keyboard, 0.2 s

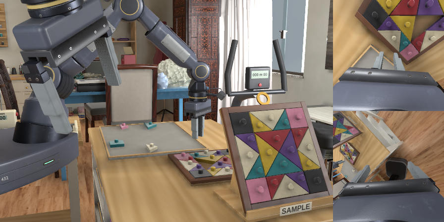R -104 72 464, 19 92 34, -41 39 -82, 110. L 108 316 1198, 0 100 0, -57 0 -82, 28. Base. Camera 1197, 0 19 98, 100 1 0

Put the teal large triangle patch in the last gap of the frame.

L> a20 f1 w44
